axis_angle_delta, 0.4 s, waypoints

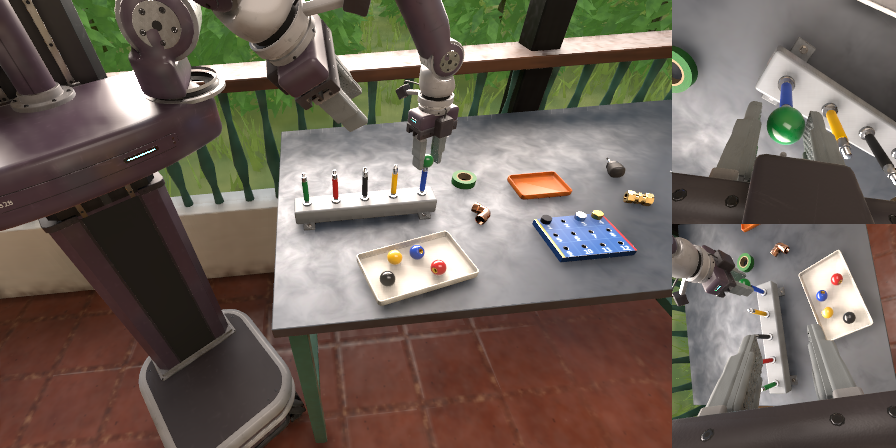R 344 309 381, 5 63 -77, 76 -52 -38, 41. L 275 598 136, 1 1 -100, -23 -97 -1, 39. Camera 682 6 588, -58 45 -68, 65 76 -4

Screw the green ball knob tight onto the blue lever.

right position: 0.0 0.0 0.0; rotation: 0.20 0.48 -0.85 0.8
left position: 0.0 0.0 0.0; rotation: -0.01 0.00 1.00 51.6
